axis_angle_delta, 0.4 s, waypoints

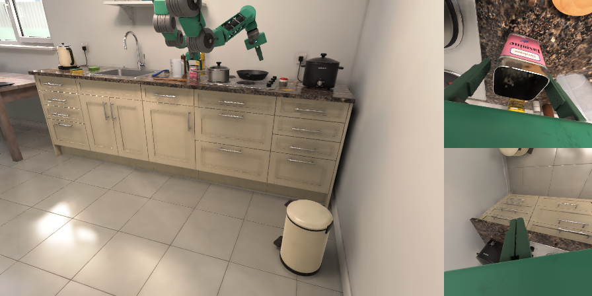R 397 -177 1135, 36 -18 -92, -71 58 -39, 0. L 409 657 991, 20 16 -97, -64 77 0, 104. Base. Camera -606 -1290 1271, 51 76 -41, 84 -55 2

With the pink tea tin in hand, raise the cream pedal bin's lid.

right position: 0.0 0.0 0.0
left position: 0.5 0.4 -1.5; rotation: 0.65 0.25 -0.72 0.7
base: 0.0 0.0 0.0
